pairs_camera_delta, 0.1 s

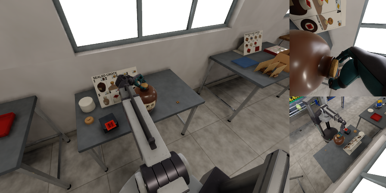R -4 -92 944, 79 39 48, -5 -74 67, 62, tips 15 8 122, 24 85 123, 6 85 123, -7 28 67, -17 30 58. Base. Head -42 45. Camera 885, 0 -71 -70

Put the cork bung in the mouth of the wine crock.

position x=+0 y=+0 z=+0 rotation rx=+0.0 ry=-0.2 rz=+0.2 grip=+5 thumb thumb_x=+0 thumb_y=+0 thumb_z=+0 index index_x=+0 index_y=+5 index_z=+0 middle middle_x=+0 middle_y=+3 middle_z=-1 ring ring_x=-1 ring_y=+2 ring_z=+7 little little_x=-1 little_y=+1 little_z=+9 | base forward=+0 left=+0 turn_left=+0.0
